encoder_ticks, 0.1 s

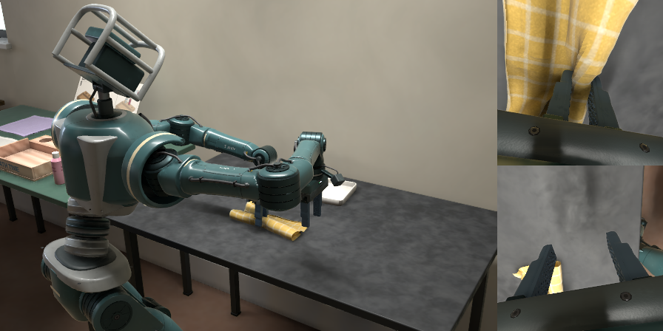R joints 112 76 -112 111 -86 87 -73, 400 -371 921, 1 0 -100, -95 -31 0, 60. L joints 79 -9 -95 60 -89 82 -6, 435 -123 800, -14 -5 -99, -96 -25 15, 19. Torso joints 339. Base. Camera -573 -1292 1620, 59 71 -38, 76 -65 -3
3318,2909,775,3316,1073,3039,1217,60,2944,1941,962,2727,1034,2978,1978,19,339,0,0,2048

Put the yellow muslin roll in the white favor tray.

3318,2909,776,3317,1073,3040,1217,60,2975,1952,980,2756,1050,3004,1995,14,339,0,0,2048
